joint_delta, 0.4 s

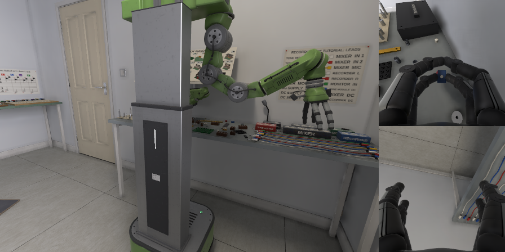R joints 92 -11 61 72 124 143 19, 64 -649 952, -1 -20 -98, 98 21 -5, 126, tips 18 -74 147, 18 74 147, -18 74 147, -18 -74 147. L joints -18 18 23 53 87 110 -39, 622 244 894, 28 80 -53, 94 -33 0, 0, tips 18 8 142, 18 -2 141, -18 -13 145, -18 13 145. Torso joints 725. Base. Camera -809 -478 1107, 88 42 -24, 44 -90 2

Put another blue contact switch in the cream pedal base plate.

R500499500500500500500500i500500500m500500500r500500500 L488501500493453509503503t500507502i500492504m500506499r500494499 B500500500
